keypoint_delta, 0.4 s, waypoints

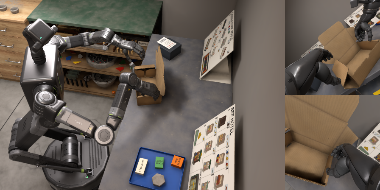R 15 1160 1034, 0 97 25, 100 0 1, 46, tips 15 17 125, 21 77 125, 4 77 125, -12 77 121, -27 80 109. L -58 1104 1271, 46 87 -18, -82 50 29, 78, tips 15 0 125, 21 -93 125, 4 -93 126, -12 -94 122, -28 -95 107. Base. Camera 1250, -1 75 66, 100 2 0

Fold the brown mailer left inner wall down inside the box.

R499504501497501499506500499t498498500i500500500m500500500r500499500l500499500 L515512545506494468455486415t500501500i500500500m500500500r500500500l499500500 B500500500
